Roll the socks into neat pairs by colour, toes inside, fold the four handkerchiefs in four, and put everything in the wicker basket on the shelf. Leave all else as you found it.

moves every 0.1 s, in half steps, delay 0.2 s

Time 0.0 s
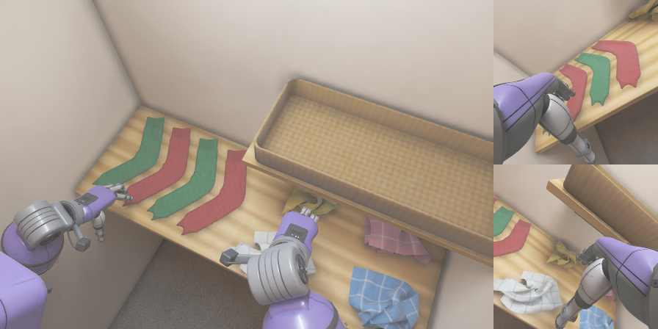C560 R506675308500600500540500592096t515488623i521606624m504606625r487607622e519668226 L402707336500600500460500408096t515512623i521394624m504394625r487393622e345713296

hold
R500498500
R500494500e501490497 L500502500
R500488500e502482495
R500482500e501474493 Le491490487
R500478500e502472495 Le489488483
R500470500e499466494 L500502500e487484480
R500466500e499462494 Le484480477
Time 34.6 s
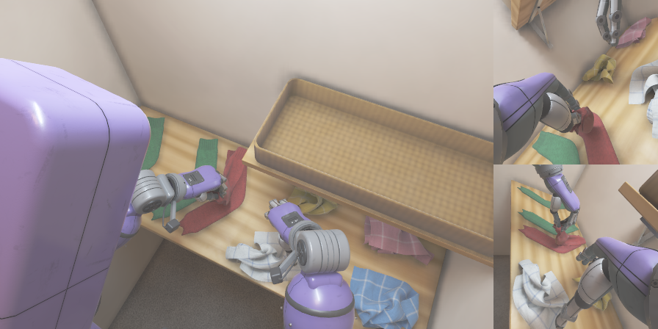C560 R504693318500600500459500591096t515488623i521606624m504607625r487607622e511686237 L464708347512599509420515442000t516454621i521442626m504445624r488449622e376688296

L487530477494504506500
L488528479495504507500
L492518486
hold
hold
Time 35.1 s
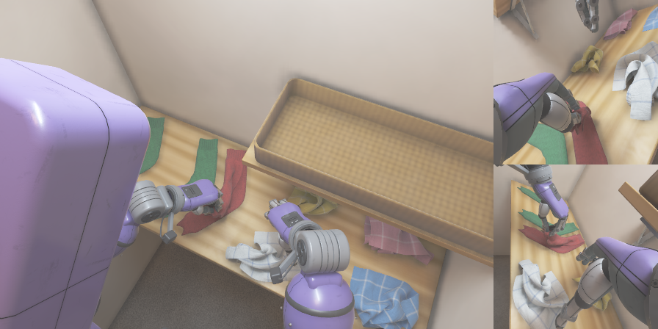C560 R504693318500600500459500591096t515488623i521606624m504607625r487607622e511686237 L461714342507600505418509444000t516454621i521442626m504445624r488449622e373688293

L500500500
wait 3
L498510501499502503500
L495522503496506505500
L495530503495508507500
L495530503495508507500
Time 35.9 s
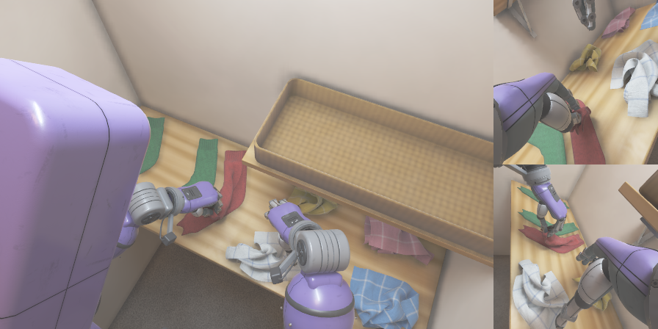C560 R504693318500600500459500591096t515488623i521606624m504607625r487607622e511686237 L460715342506600505417508444000t516454621i521442626m504445624r488449622e373688293

L495528503497508506500
L493526504497508506500
L486520503498508504500
L478516501498508501500
L472514500500508500500
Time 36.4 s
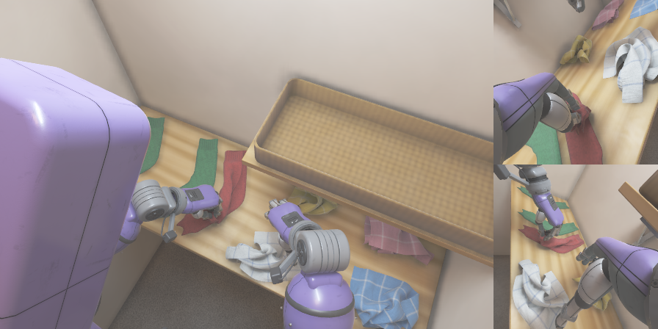C560 R504693318500600500459500591096t515488623i521606624m504607625r487607622e511686237 L459722342501600501413501450000t516454621i521442626m504445624r488449622e372687296

L472514500500508500500
L472514500500508500500
L475512500500508500500
L484508500
hold
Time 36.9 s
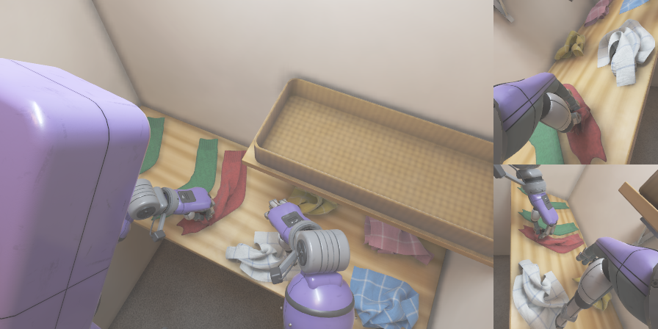C560 R504693318500600500459500591096t515488623i521606624m504607625r487607622e511686237 L452727342500600500410500457000t516454621i521442626m504445624r488449622e364684297

hold
hold
hold
L497506499500498500500
L497510499500494500500
L497510499t504475486i499521491m501508496r500498500
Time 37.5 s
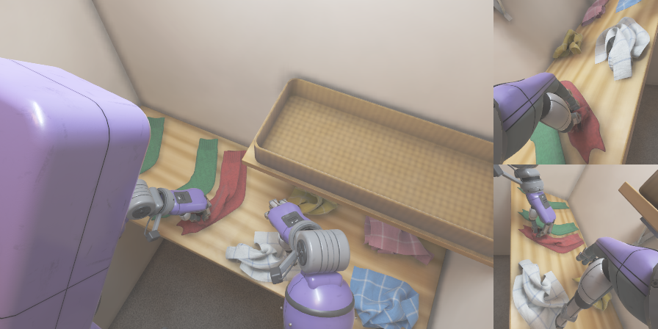C560 R504693318500600500459500591096t515488623i521606624m504607625r487607622e511686237 L450727342500600500409500458000t516454621i521442626m504445624r488449622e363684297

Lt501495498i499509497m500501499r500495500
Lt500510503i500499500m500496501r500491500
L497500499t500513503i501498500m500495501
Lt500514503m500495501
Lt500508501m500498500
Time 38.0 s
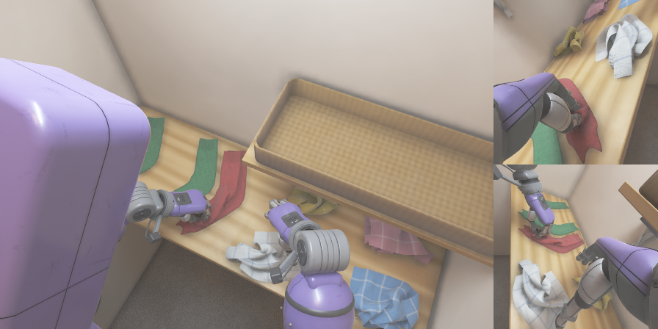C560 R504693318500600500459500591096t515488623i521606624m504607625r487607622e511686237 L450729342500600500410500456003t515460623i521442625m504442625r488441622e363684296

Lt500502500
Lt500501500i500498500m500498500r500498500
Lt500501500r500497500
Li500498500
hold
Lt500502500i500498500m500498500r500498500
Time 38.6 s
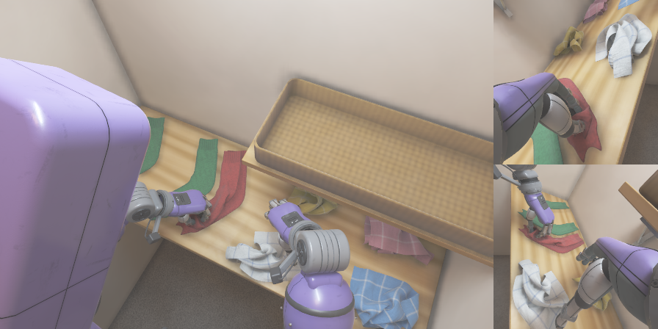C560 R504693318500600500459500591096t515488623i521606624m504607625r487607622e511686237 L449729342500600500410500456014t515468624i521439626m504438625r488438622e363684296

L499500498t500503500i500497500m500497500r500497500
hold
hold
L498500501t500502500i500498500m500498500r500499500
Lt500503500i500497500m500497500r500497500
hold
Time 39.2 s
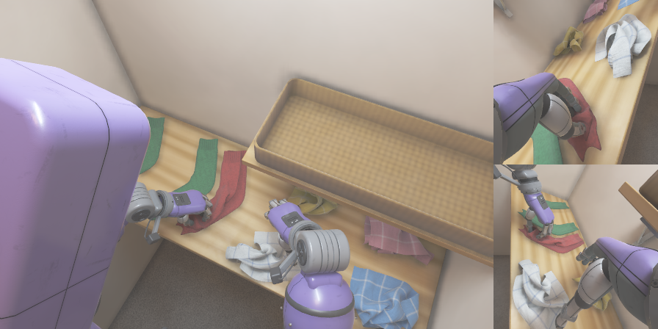C560 R504693318500600500459500591096t515488623i521606624m504607625r487607622e511686237 L449729342500600500410500456021t515471624i521435626m504435625r488434622e363684295

Lr500498500
Lt500502500i500498500m500498500r500499500
L499500498t500503500i500497500m500497500r500497500
Lt500503500
Lr500498500
Lt500502500i500498500m500498500r500499500
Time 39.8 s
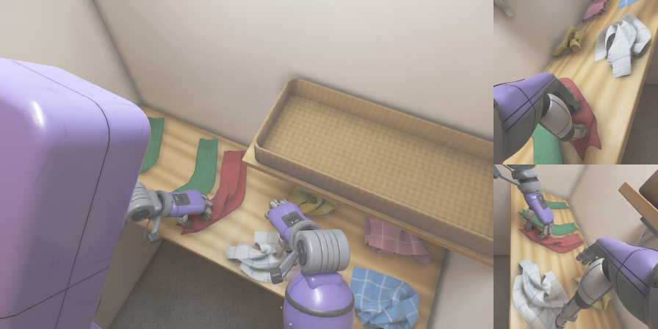C560 R504693318500600500459500591096t515488623i521606624m504607625r487607622e511686237 L449729342500600500410500456030t515476624i521430626m504430625r488429622e363684295

L498500501t500503500i500497500m500497500r500497500
Lt500503500
Lr500498500
Lt500502500i500498500m500498500r500499500
L499500498t500503500i500497500m500497500r500497500
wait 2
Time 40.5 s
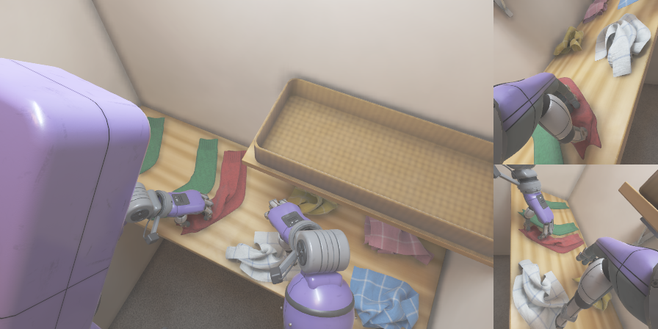C560 R504693318500600500459500591096t515488623i521606624m504607625r487607622e511686237 L449729342500600500410500456038t515480624i521426626m504426625r488426622e362684295

L500498500t500502500i500498500m500498500r500498500
L497486499t500502500
L495474498t500502500i500498500
L494466497t501503500i500498500m500498500r500498500
L494466497i500498500
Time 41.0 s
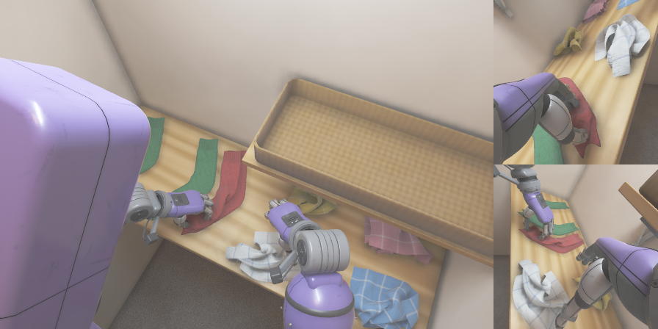C560 R504693318500600500459500591096t515488623i521606624m504607625r487607622e511686237 L448728342500600500410500456044t514483624i521423626m504423625r488422622e362683295

L494466497t500503500i500497500m500497500r500497500
L494468497t500502500
L496480498
hold
hold
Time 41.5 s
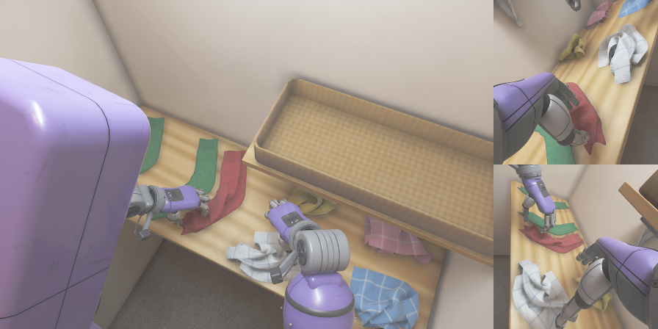C560 R504693318500600500459500591096t515488623i521606624m504607625r487607622e511686237 L447719341500600500410500456051t515486624i521420626m504420625r488419622e360682297

hold
L501512502500496500500t500498500i500501500r500504500
L502524503500494500500t501489499i500505499m501503499r500506500
L502532503500492500500t500497500i500502500m500502500r500502500
L502530503500492500500t500496500i500505500m500505500r500505500
L501526502t499499500i500504500
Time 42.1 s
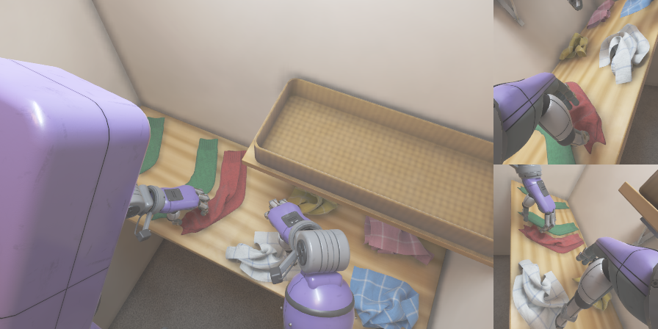C560 R504693318500600500459500591096t515488623i521606624m504607625r487607622e511686237 L447720341500600500411500454048t515484624i521421625m504420625r488422622e360682296

L503520501i500505500m500505500
L500518500t500491499i500505500m500502500
L500518500t502477494i499513497m500506498
L500518500t500498500i500502500m500501500
L500516500t500507501i500497500
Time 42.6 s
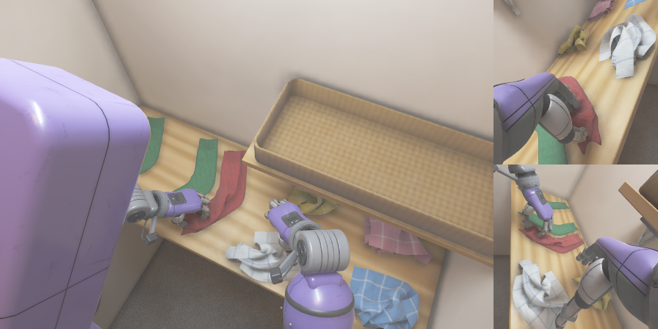C560 R504693318500600500459500591096t515488623i521606624m504607625r487607622e511686237 L447727342500600500413500451033t515476624i521429625m504426625r488427622e361684293

L500510500t499514503
Li500496501
Li500497501
Li500497501m500499501
hold
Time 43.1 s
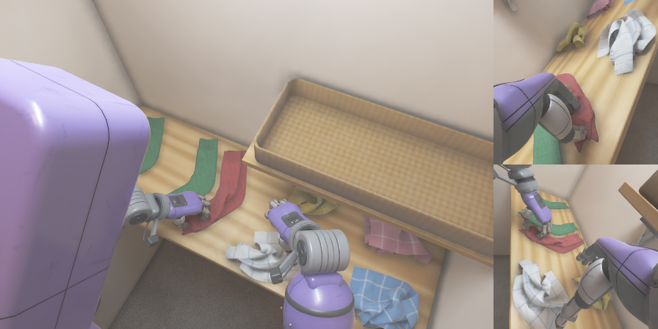C560 R504693318500600500459500591096t515488623i521606624m504607625r487607622e511686237 L447730342500600500413500451035t515478624i521429625m504428625r488427622e362684293

Lt500498500i500500501m500502500r500502500
L501502502t501492499i500504500r500506500
L504502502t502481496i500511498m500505499r500506500
Lt503468489i500518494m500509497r500506500
L504502502t504464484i499522492m501512496r500504500
Lt503475488m501510497r500504500
L504500502t502482491m500507499r500504500
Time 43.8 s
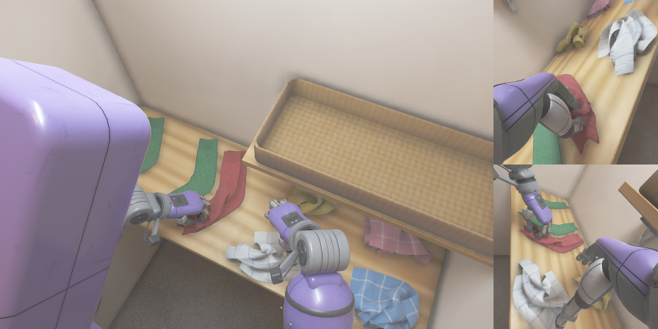C560 R504693318500600500459500591096t515488623i521606624m504607625r487607622e511686237 L448730342500600500413500451001t517455618i521441623m504437622r488434622e362684293

L504500502t503484493i500516495r500504500
L505500502t503483491i500517494m500505499r500504500
L505500502t503483492r500504500
L504502502t502482491i499518493m500505499r500504500
L504502502t502481491i499519493m500505499
